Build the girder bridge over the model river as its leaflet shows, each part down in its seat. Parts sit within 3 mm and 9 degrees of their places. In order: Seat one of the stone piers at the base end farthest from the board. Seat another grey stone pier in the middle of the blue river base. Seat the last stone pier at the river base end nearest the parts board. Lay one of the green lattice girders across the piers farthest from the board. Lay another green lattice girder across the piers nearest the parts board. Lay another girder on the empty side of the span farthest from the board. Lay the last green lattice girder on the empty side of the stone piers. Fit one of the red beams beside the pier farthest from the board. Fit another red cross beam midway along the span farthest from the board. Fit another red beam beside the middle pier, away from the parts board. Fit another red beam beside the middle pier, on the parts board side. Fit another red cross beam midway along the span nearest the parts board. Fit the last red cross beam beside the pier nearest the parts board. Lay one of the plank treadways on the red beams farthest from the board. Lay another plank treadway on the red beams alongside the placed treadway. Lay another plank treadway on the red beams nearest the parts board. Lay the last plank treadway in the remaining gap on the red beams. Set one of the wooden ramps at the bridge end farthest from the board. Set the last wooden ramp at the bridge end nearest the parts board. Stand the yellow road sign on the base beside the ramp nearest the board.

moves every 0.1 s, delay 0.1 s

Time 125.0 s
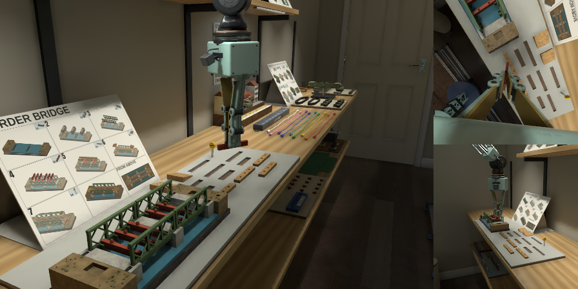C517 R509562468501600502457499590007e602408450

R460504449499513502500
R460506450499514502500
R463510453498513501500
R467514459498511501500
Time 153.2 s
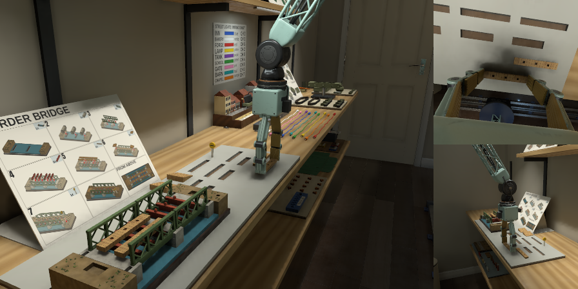C517 R542593521499600500545500589129e607416486

R487459483
R479459473
R472466463
R467474456
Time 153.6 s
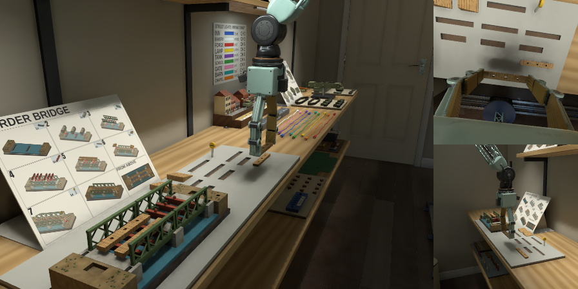C517 R534576510499600501545500589129e610408476

R463482452498499500500
R462487450
R461493449
R461496449498500501500
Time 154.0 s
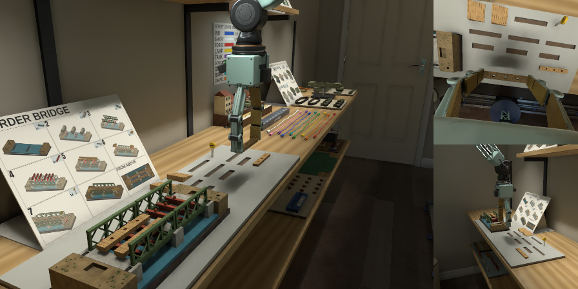C517 R520570491500600500545500590129e606408466

R462499449
R461500449498500502500
R461501449
R461501449498499502500
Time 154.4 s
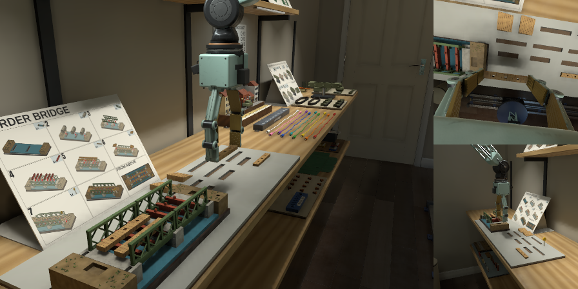C517 R504569469500600499545500589129e598413453

R461502449
R462502449498500502500
R462504449
R462506450498500502500
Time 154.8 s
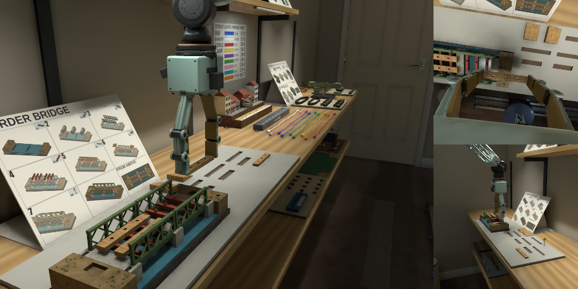C517 R486570444500600498544502590129e586424438

R465508456
R472511464
R481514476
R489517487
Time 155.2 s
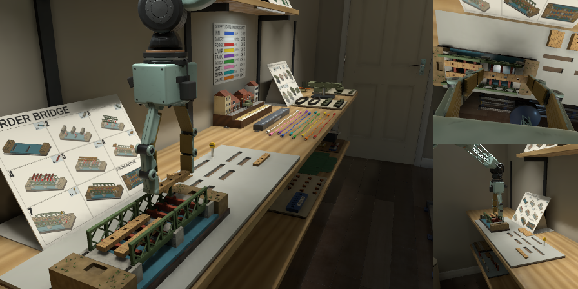C517 R474574428500600498544502590129e579434430

R496515496
R499510500
R500506501499500501500
R500505501
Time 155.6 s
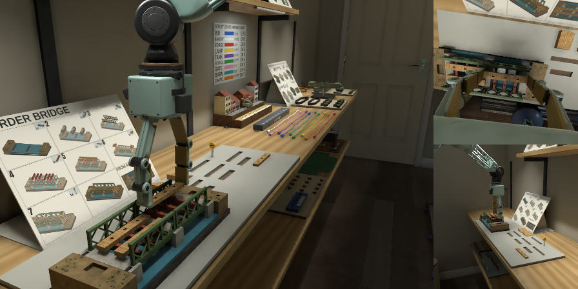C517 R473578427498600497544504590129e577436429

hold
hold
hold
R500502500
R500504500500501500500
